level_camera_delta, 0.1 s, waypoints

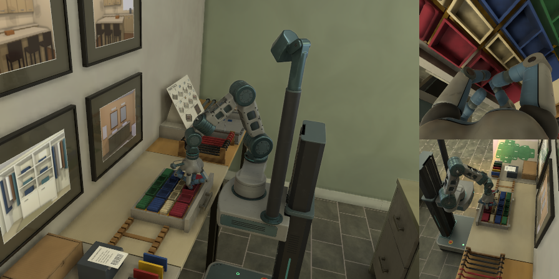R -25 893 1434, 2 100 7, 26 -7 96, 0, tips 0 -8 156, 21 0 125, 0 11 158, -21 0 124. Base. Camera 1749, 3 41 91, 100 -7 0

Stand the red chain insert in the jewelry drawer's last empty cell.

R500513500499500500499t500505498i500500500m500494497r500500500 B500500500
